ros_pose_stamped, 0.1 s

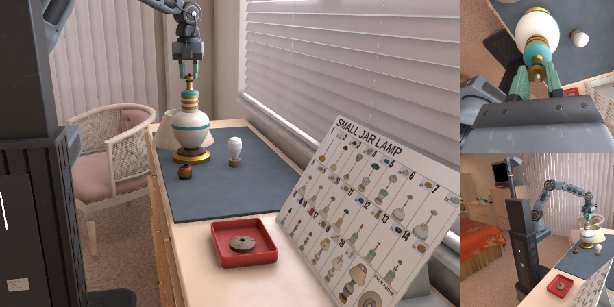R 239 -446 298, 0 0 -100, -22 -98 0, 29. Base. Camera -1107 -350 498, 93 -16 -33, -17 -99 0
pose: {position: {x: 0.2394, y: -0.4462, z: 0.2983}, orientation: {x: -0.994, y: 0.110, z: 0.000, w: 0.000}}
gripper: {position: 0.0288}
base: {forward: 0.0000, left: 0.0000, turn_left: 0.000}

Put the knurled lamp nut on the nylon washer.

pose: {position: {x: 0.2394, y: -0.4466, z: 0.2983}, orientation: {x: -0.932, y: 0.363, z: -0.001, w: 0.000}}
gripper: {position: 0.0197}
